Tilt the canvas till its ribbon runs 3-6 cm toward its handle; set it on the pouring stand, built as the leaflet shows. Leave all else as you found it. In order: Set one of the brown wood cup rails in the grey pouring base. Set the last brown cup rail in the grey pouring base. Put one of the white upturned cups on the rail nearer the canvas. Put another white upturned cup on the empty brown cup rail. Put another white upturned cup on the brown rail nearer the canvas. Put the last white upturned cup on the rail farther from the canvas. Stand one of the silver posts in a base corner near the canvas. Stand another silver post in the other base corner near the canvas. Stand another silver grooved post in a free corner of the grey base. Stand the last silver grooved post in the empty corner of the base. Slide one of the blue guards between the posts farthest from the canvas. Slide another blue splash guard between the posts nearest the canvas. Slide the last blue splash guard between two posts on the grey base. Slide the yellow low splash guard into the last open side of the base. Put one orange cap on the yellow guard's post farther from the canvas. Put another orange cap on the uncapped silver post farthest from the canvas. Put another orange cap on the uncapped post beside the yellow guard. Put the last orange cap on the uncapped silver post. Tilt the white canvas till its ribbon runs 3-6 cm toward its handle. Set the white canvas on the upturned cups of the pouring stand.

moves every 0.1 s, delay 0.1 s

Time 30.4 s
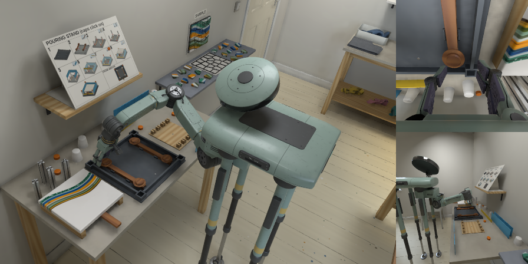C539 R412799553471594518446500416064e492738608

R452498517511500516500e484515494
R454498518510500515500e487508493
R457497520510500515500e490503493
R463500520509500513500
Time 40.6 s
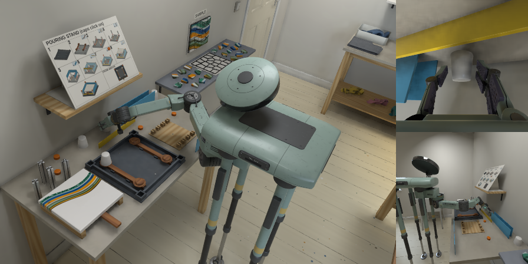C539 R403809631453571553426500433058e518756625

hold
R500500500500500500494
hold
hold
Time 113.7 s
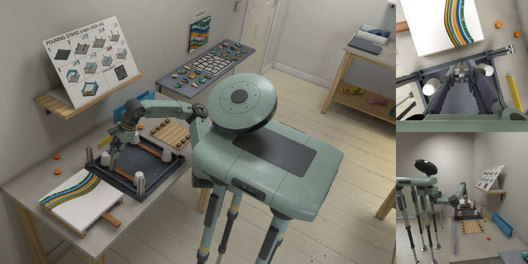C539 R435776538466593484435489575023e525754594

R524505505500498499500
R515503504
R507501502
hold
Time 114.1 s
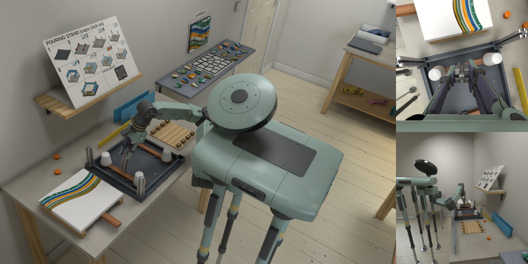C539 R446778541467593484433489574023e536758595

hold
hold
Re502495499
Re512482497
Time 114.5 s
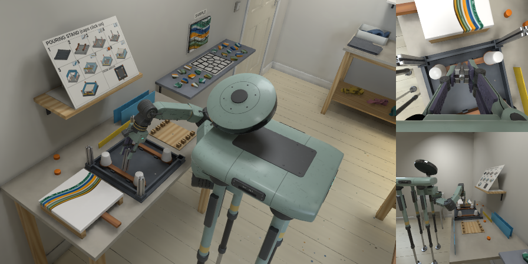C539 R446779541467593484433489574023e536758595

R500499500e519467493
Re521461490
Re519463488
Re517464486
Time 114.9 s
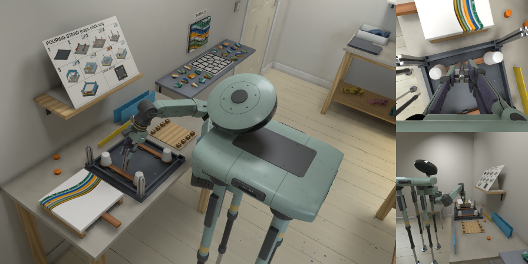C539 R446778541467593484433489574023e543746592

Re515464484
Re514463482
Re511470484
hold
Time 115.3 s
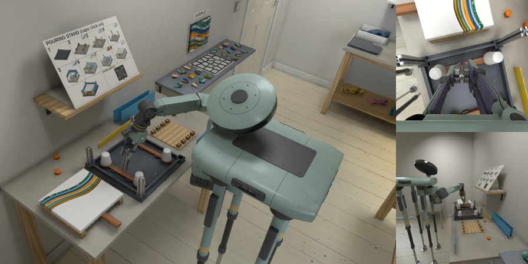C539 R446778541467593484433489574023e549730585

Re502495497
hold
hold
R506500502500499500500e504511505
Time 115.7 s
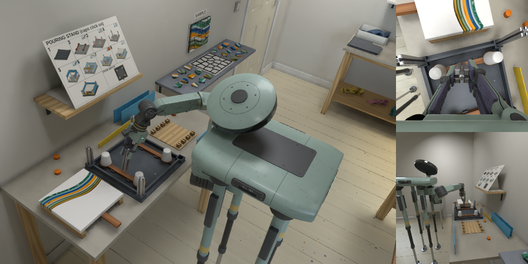C539 R446778541467593483433489574023e551726583

R514501504e510525510
R525502508499498498500e516536512
R535502512499496497500e525535507
R543500515499495496500e535526498
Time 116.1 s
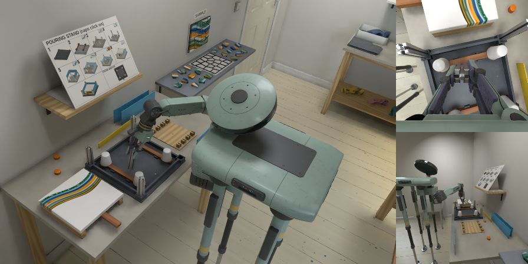C539 R454779544469593482431491572023e555735586

R549499516500495496500e540522491
R551498517500495495500e544513484
R550497517499495495500e542509480
R550497517499495495500e538514481
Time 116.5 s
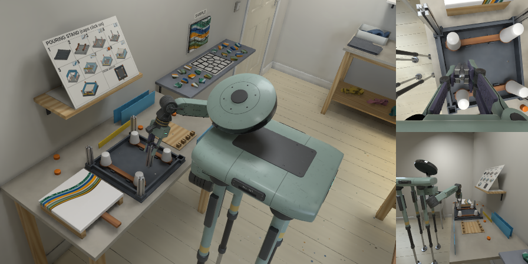C539 R475779551475595480426495567023e573745583

R549497519499494496500e535518481
R548498523500494496500
R545499527500495496500e529506477
R537498531501495497500e523494477
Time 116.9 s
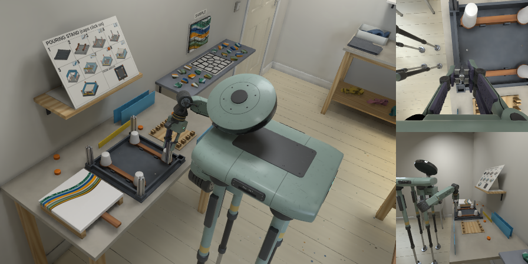C539 R496778561481596477421499561023e589753575

R528497534501495498500e519482477
R519500532501496498500e511479483
R513504526502497499500e504490492
R508508517e503502497
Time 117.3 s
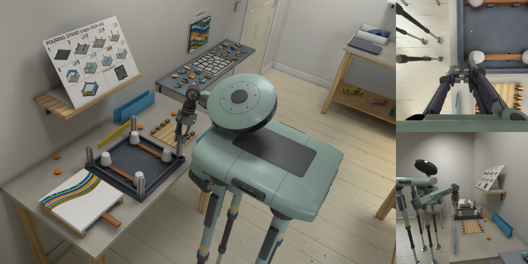C539 R507778575485596477417501556023e598748566

R504510508501499500500e502505499
R501506503
hold
hold
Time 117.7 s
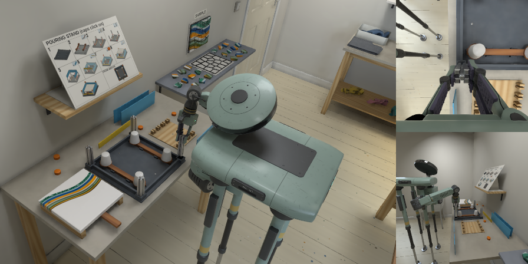C539 R508781578486597478416500554023e599750565

R500504499
R500509499
R501511499
R501509500
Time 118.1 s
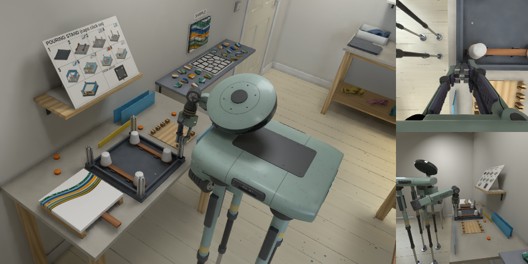C539 R508783578486596478416500554023e599751565

R500508500
R500508500500501499500
R500510500
R500511500
